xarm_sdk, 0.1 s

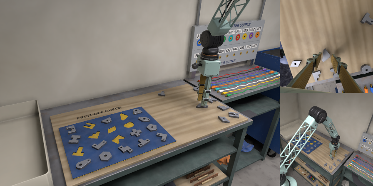R -119 -739 921, 0 0 -100, -43 -90 0, 46. Base. Camera 714 -21 1485, -45 -77 -45, -86 51 0
arm.set_servo_cartesian([-119.1, -738.9, 921.0, -179.9, 0.0, -25.6])
arm.set_gripper_position(224)
base.move(0.0, 0.0, 0.0)

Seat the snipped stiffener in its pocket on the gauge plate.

arm.set_servo_cartesian([-119.1, -738.9, 917.0, -179.9, 0.1, -25.5])
base.move(-0.1, 0.0, 0.0)
